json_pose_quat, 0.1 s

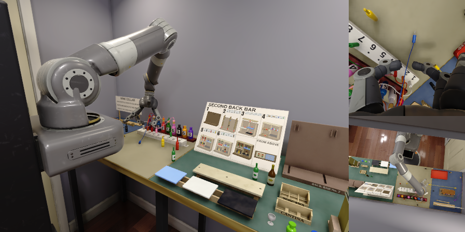R 555 307 959, -20 -4 -98, -72 68 12, 24, tips 0 -25 158, 30 125 157, 0 22 160, -30 123 158. Base. Camera -106 -501 1275, 73 64 -25, 66 -75 1
{"arm": {"position": [0.555, 0.307, 0.959], "rotation": [0.102, 0.401, -0.910, -0.023], "gripper": 0.024, "thumb": [0.000, -0.025, 0.158], "index": [0.030, 0.125, 0.157], "middle": [0.000, 0.022, 0.160], "ring": [-0.030, 0.123, 0.158]}, "base": [0.000, 0.000, 0.000]}

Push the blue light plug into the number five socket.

{"arm": {"position": [0.537, 0.303, 0.951], "rotation": [0.177, 0.396, -0.901, 0.007], "ring": [-0.030, 0.126, 0.156]}}
